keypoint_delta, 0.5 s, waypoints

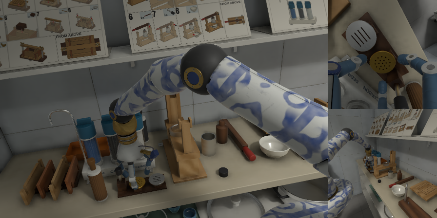R -152 539 628, 1 100 1, -84 1 -54, 64, tips 0 -40 146, 35 20 146, -35 20 146. Camera 585, -5 43 90, 99 11 0

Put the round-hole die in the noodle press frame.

R500521500504501502497501497t500500500i500501500m500500500
